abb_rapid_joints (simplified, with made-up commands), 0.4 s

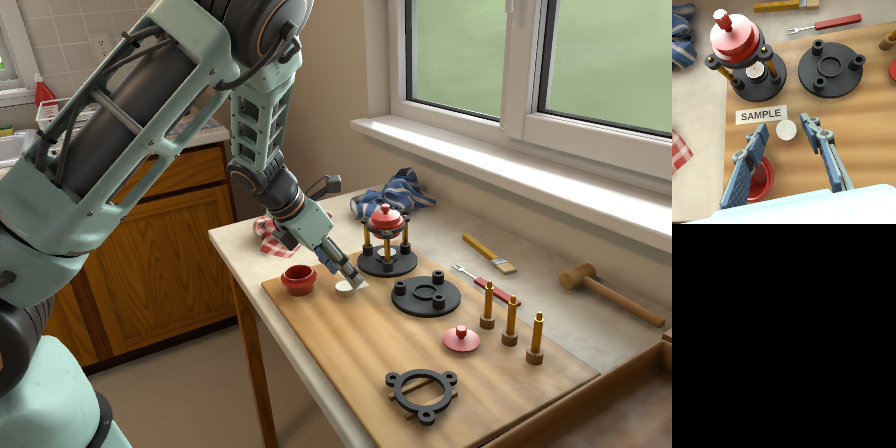R joints 26 46 57 121 -99 46 -75, 557 115 63, 50 -7 -86, -14 -99 0, 57. Torso joints 324. Camera 37 -474 529, 60 68 -42, 73 -68 -8
MoveAbsJ [26.5,46.2,56.6,120.6,-99.3,46.0,-75.0], v10, fine, tool0;
g_MoveTo 57.5;
Set_torso [324.3];

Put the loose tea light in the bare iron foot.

MoveAbsJ [26.4,46.4,56.3,120.9,-100.0,46.0,-74.0], v10, fine, tool0;
